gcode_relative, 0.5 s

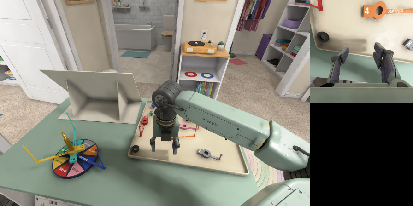R 574 -67 57, 0 0 -100, -7 -100 0, 68. Base. Camera 242 -6 532, 79 -6 -61, -7 -100 0

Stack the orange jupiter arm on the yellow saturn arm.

G91 G1 X11.3 Y-5.9 Z20.4 A0.0 B0.0 C10.7 S47.5
